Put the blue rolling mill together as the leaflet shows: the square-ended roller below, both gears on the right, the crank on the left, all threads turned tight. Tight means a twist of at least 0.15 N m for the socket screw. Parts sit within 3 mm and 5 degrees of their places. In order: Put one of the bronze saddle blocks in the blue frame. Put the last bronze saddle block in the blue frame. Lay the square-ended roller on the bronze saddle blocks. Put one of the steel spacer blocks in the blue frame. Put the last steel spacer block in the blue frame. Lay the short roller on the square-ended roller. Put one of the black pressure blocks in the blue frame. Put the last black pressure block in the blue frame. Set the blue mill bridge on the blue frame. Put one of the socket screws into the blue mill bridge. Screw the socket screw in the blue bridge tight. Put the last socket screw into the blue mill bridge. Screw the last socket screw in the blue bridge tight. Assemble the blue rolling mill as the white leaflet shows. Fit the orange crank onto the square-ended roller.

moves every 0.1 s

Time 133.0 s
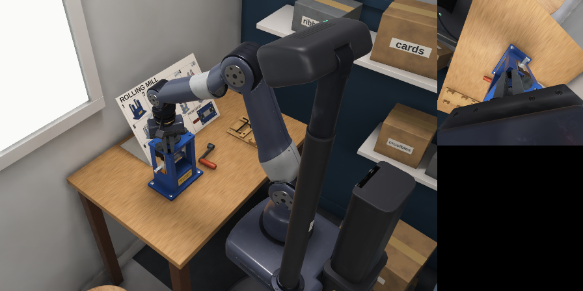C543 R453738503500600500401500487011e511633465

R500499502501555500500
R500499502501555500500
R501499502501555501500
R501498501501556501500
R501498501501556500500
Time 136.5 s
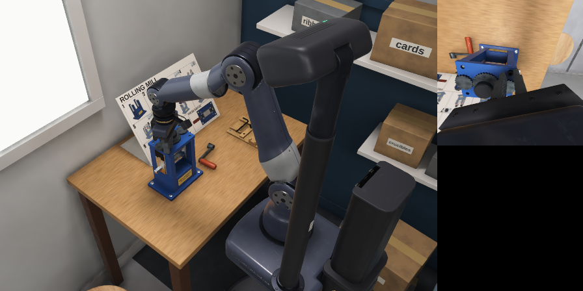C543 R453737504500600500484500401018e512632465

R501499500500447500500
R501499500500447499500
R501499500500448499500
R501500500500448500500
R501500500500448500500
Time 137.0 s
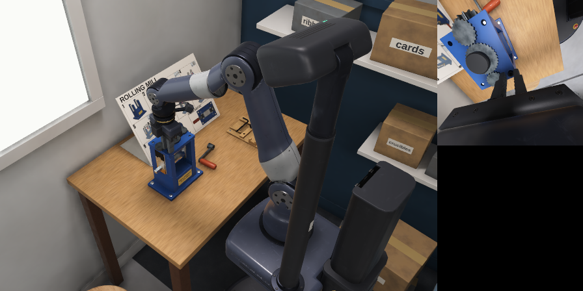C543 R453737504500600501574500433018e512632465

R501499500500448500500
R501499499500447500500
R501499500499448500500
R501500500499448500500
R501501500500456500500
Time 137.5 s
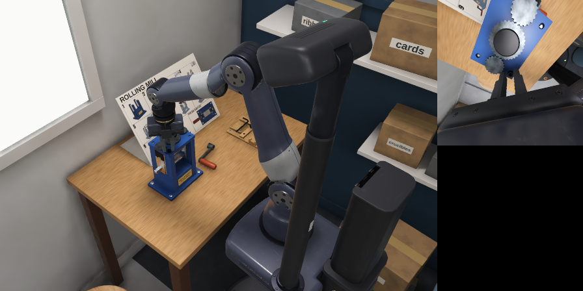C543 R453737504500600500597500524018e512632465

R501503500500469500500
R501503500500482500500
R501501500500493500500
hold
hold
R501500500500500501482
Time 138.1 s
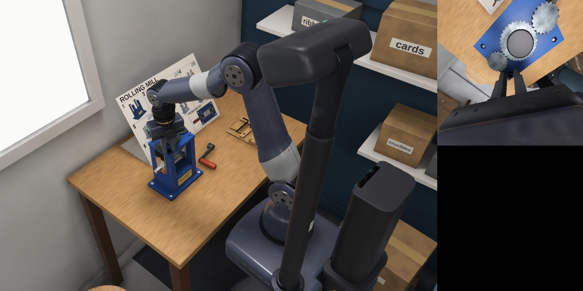C543 R453738504500600500589499545018e511633465

hold
R501499500500500500500
hold
R501499500500512500500
R501499500500535500500
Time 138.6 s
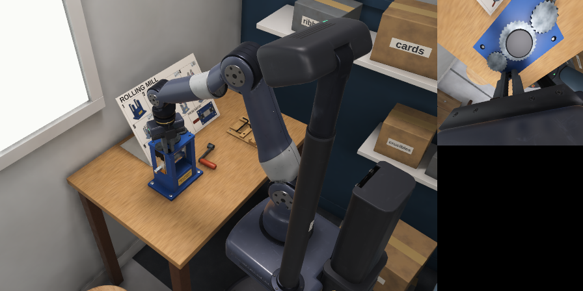C543 R453738504500600500592500539011e511633465

R501499500500551500500
R501499500501555500500
R500499500501555500500
R500499500500555500500
R500499500500556501500
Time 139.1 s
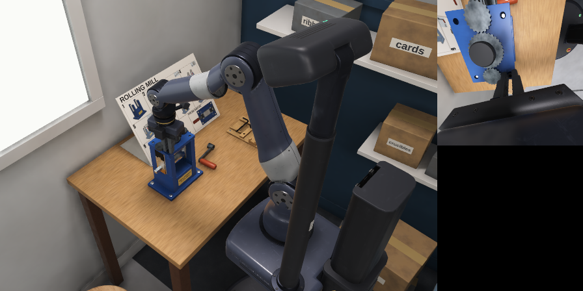C543 R453738504501600500583500444011e511633465

R500499500500556501500
R500499500501556501500
R500499500501556500500
R500499500500556500500
R500499501500555501500
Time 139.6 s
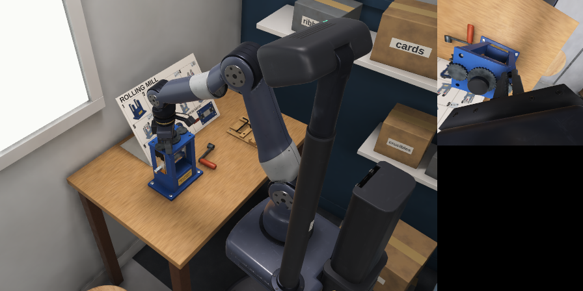C543 R453738504501600500492500400011e511633465

R500499501501554501500
R500499501501556501500
R500499501501556501500
R500499501501555501500
R500499501501555501500
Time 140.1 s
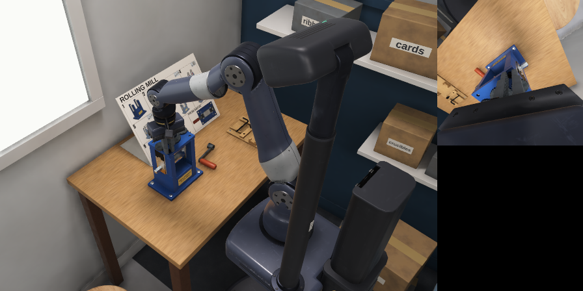C543 R453738503500600500410500457011e511633465

R500499501500555500500
R500499501500556500500
R500499502501556501500
R501499502501555501500
R501499502501555500500
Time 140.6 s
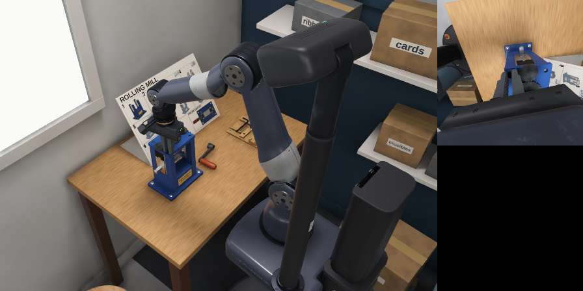C543 R453739504500600500417500556011e511633466

R501499501501555500500
R501499501501556500500
R501499501501557500500
R501499501501556500500
R500499501501543501500
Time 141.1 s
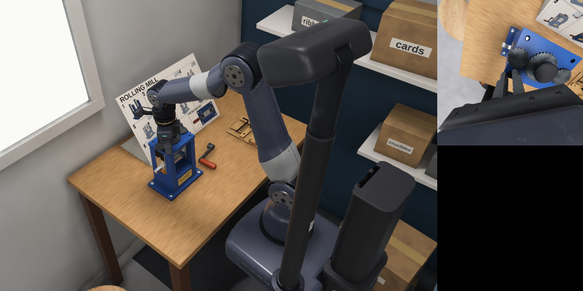C543 R453738504501600500508500600012e511633465

R500499501500520501500
R501499501500505500500
hold
hold
R501499501500500500510
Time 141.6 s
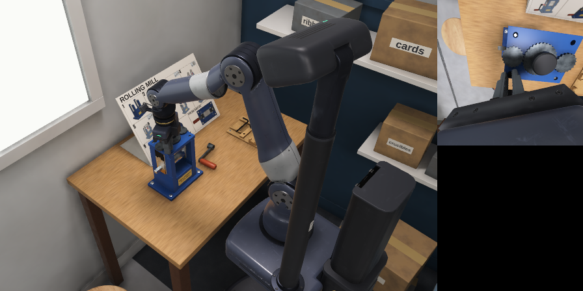C543 R453738504500600500526500597011e511633465

R501499501500500500507
hold
hold
R501493499
R501482499
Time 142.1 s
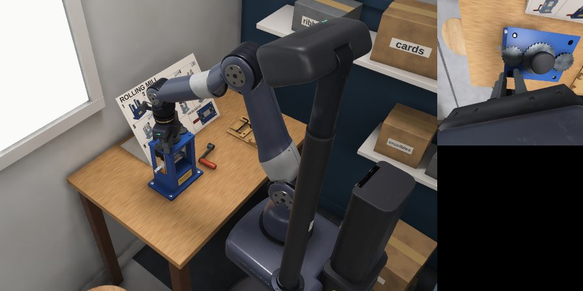C543 R453736504500600500526500597018e512632465

R505473504500496500500
R511469512500489500500
R516474518500485500517
R518484520500483500500
R519493521500481500500
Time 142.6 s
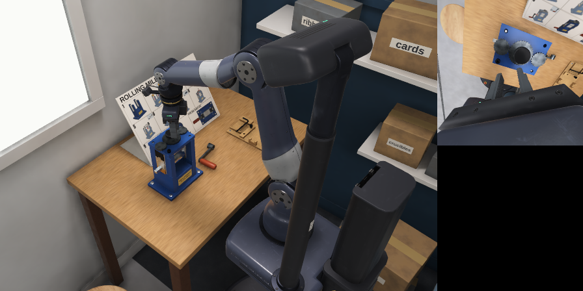C543 R459724512500600500502500600035e519629464

R520498521500481500500
R520502521500481500500
R519506521500481500500
R519510521500481500500
R520512521500480500500
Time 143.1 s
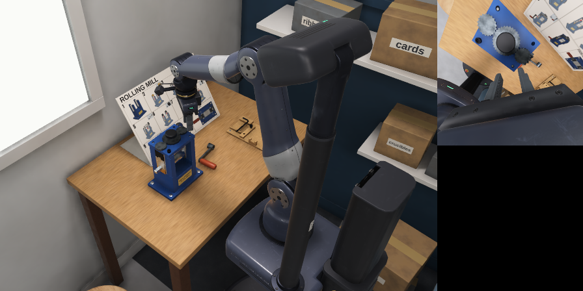C543 R470727523500600500466500594035e521630468

R520513521500481500500
R519513521500481500500
R519514521500481500500
R519514521501481500500
R519514521501481500500
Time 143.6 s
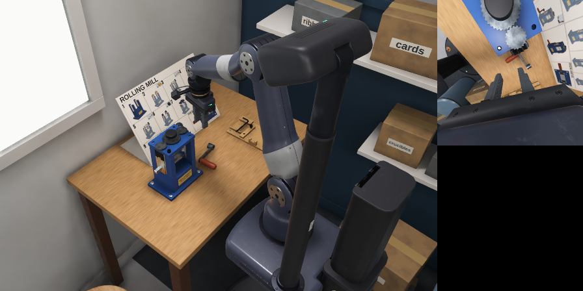C543 R480735535500600500435500576035e522632476

R520514520500481500500
R520514520500481500500
R519514521500481500500
R519514521500481500500
R519514521501481500500
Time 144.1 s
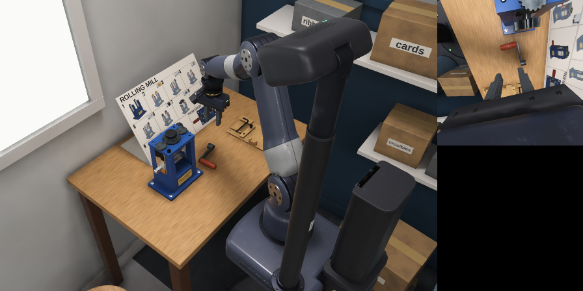C543 R490743547500600500412500548035e523636485

R519514520501481500500
R519514521500481500500
R519514521500481500500
R519513520500481500500
R519513520501481499500
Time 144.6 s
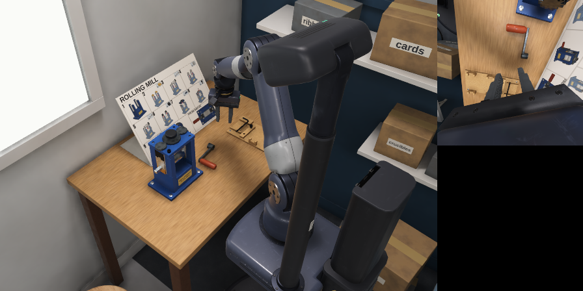C543 R500751558500600500401500513035e525642494

R519514520501481499500
R520514521500481500500
R520514521500481500500
R519514520500481500500
R518514520500481500500
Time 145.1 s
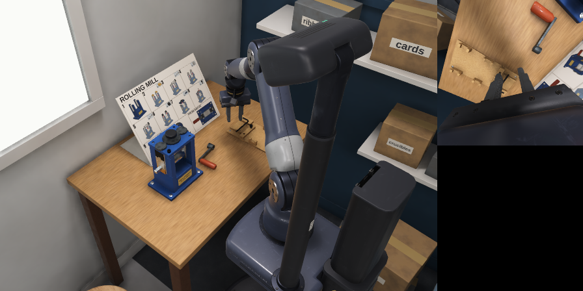C543 R511759570500600500403500477035e529649504

R519514521501481500500
R519514521501481500500
R519513520500481500500
R519514520500481500500
R519514520500481500500
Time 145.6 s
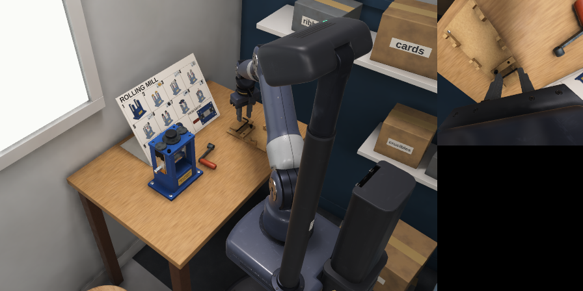C543 R521767582500600500417500444035e533658513

R519514520500482500500
R517514518501483500500
R515514515501485500500
R511513512500489500500
R507512507500493500500
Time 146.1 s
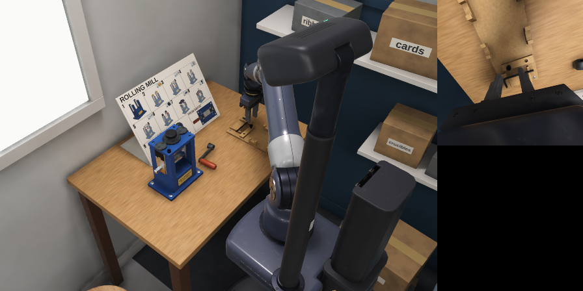C543 R529775591500600499435500424035e537668521

R503508503
R501503500501499500500
hold
hold
hold
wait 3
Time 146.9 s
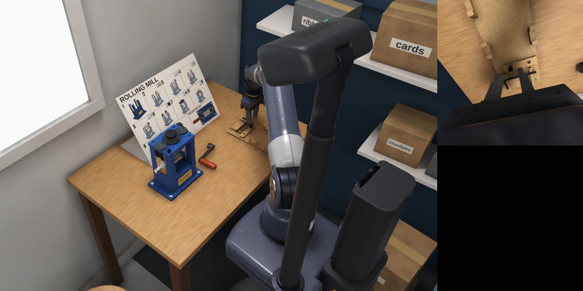C543 R529776591500600500437500422035e538670522

R499509500
R498518500
R499520499
R500514499
R500506499
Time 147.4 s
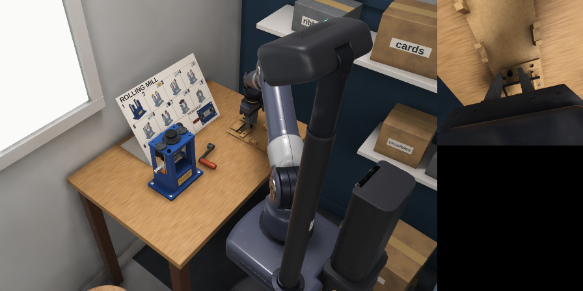C543 R529784591500600500437500422035e537675524

R500501499
hold
R501499499500500500465
hold
hold
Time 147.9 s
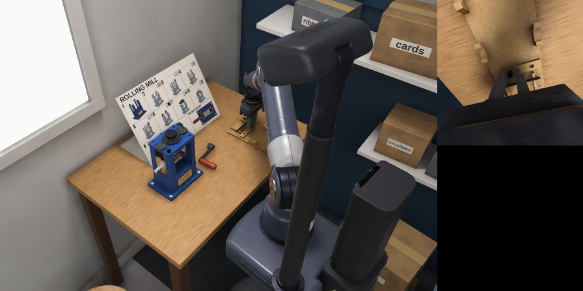C543 R529784591500600500437500422020e537675524

hold
hold
hold
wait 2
R500488499
R498476499500499500500
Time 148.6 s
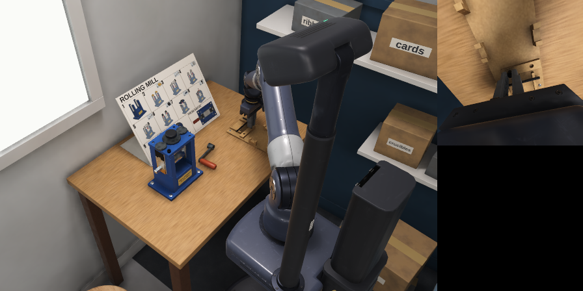C543 R529783591500600500437500422011e537674524

R493468495500493500500
R487468489500486500500
R484474487500482500500
R483483486500481500500
R482486486500481500500
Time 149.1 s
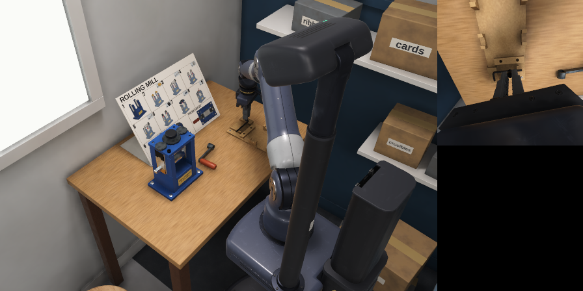C543 R522769586500600500458500409011e534663517

R483486486499481500500
R483486486499481500500
R483486487500481501500
R482486486500481501500
R483486486500481500500
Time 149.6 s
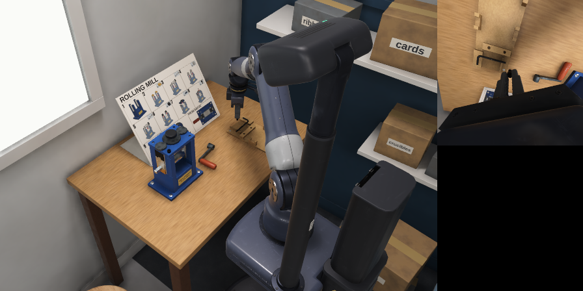C543 R512762579500600500493500400011e530656511

R483486486500481500500
R483485486500481500500
R483486486500481500500
R482486486500481501500
R483486486499481501500
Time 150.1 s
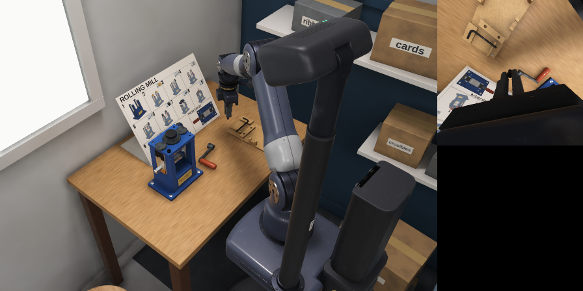C543 R502754572500600500530500405011e526650504

R483486487500481500500
R483486487500481500500
R483486486500482500500
R483486486500482500500
R483487486500481500500
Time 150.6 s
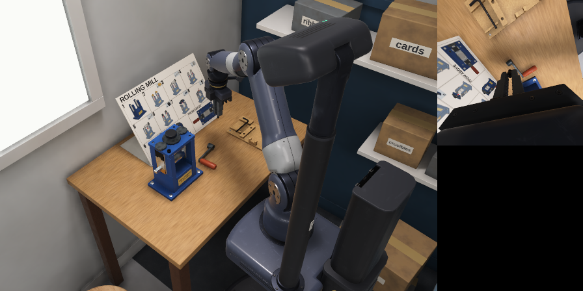C543 R493747564500600500561500421011e522645498

R483486486500480501500
R483486487499481501500
R483486487500481500500
R482486486500481500500
R483486486500481500500
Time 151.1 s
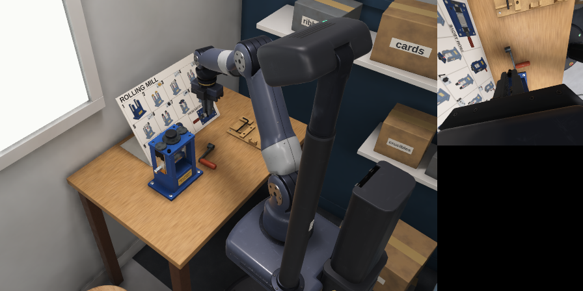C543 R483740557500600500586500449011e519642492

R483486487500481500500
R483486486500481501500
R483486486500481501500
R483487486500481500500
R483488487500481500500
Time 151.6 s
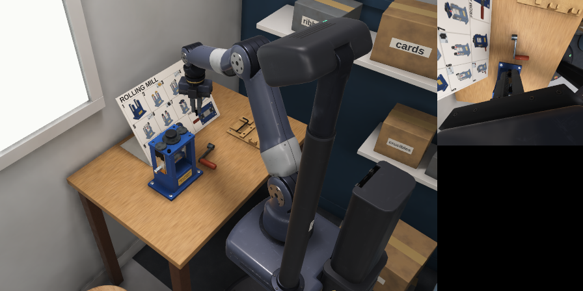C543 R473732550500600500599500483011e517639486

R482488487500481500500
R482489486500481500500
R482491485500481501500
R482492485500481501500
R482495485500481500500
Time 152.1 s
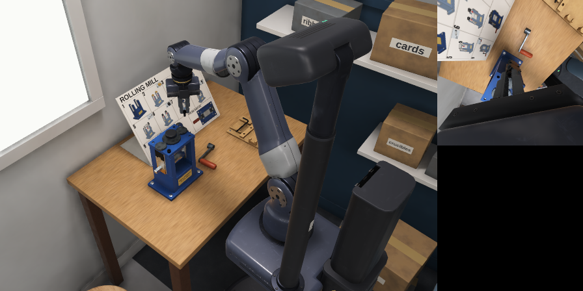C543 R463727542499600500598501519011e514638482

R482498486500482500500
R483503487499484500500
R487507489499487501500
R492510493500492501500
R497510496500496500500
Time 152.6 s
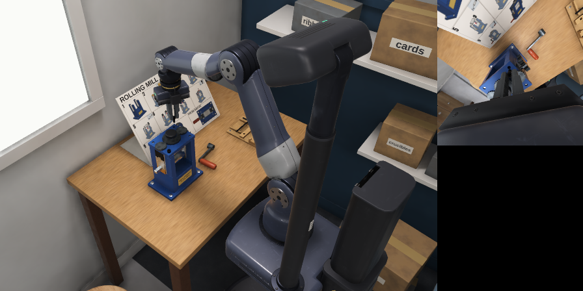C543 R455730536499600499589501545011e510639480

R500507498
hold
R501499500
hold
hold
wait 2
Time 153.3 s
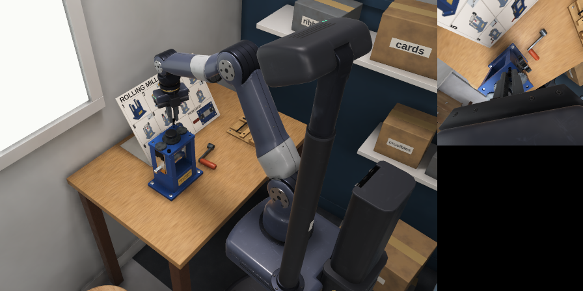C543 R454732536499600499589501546011e509640481

R501504500501500500500
R501508500
R501509499
R501508499
R501508500
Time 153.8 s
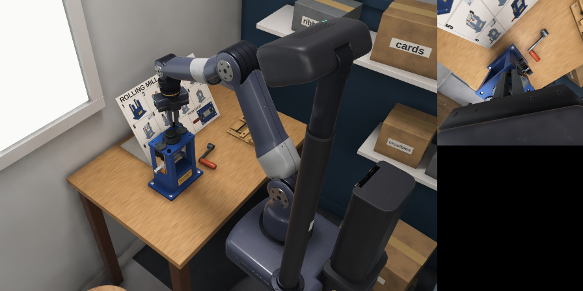C543 R454736536500600500589500546011e508641482

R501507500
R501504500
hold
hold
R501501500500523500500
R501501500500547500500
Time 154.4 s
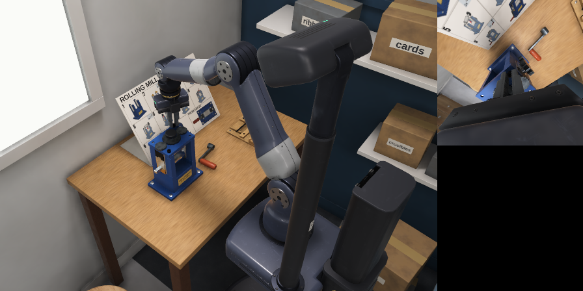C543 R454737536500600500594500533011e508641482

R500501500500555500500
R500501500500556500500
R500501500500556500500
R500501500500556500500
R500501500500556500500
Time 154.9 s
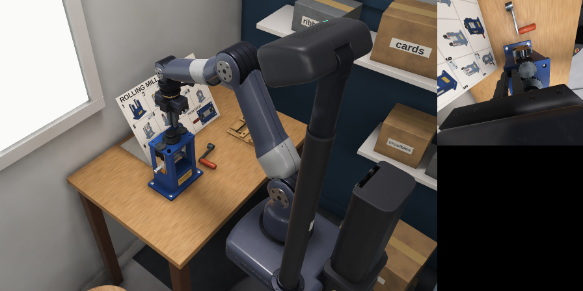C543 R454737536500600500577500436011e508641482

R500501501500556500500
R500501501500556500500
R500501501500556500500
R500501501500555500500
R500501501500556500500
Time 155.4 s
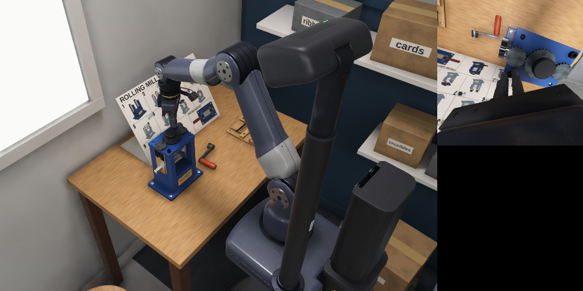C543 R454737536500600500483500402011e507641482

R500501501500556500500
R500501501500556500500
R500501501500556500500
R501501501500556500500
R501501501501556500500
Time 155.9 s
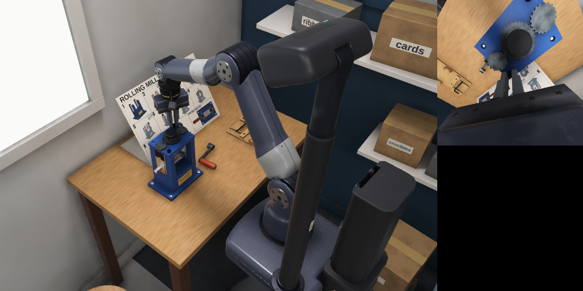C543 R454737536500600499406500465011e507641482

R501501501501556500500
R501501501500556500500
R501501501500557500500
R501501501500557500500
R501501501501556500500
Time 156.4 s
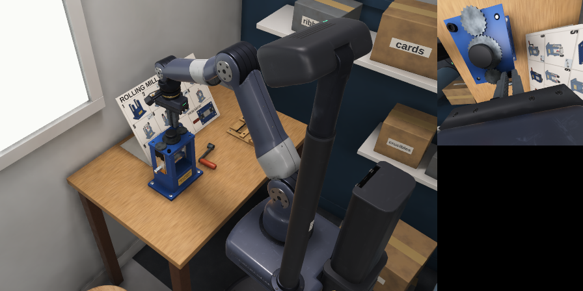C543 R454737536500600499423500564011e508641482

R501501501501556499500
R501501501500556500500
R501500500500557500500
R501500500500552500500
R501500500500532500500
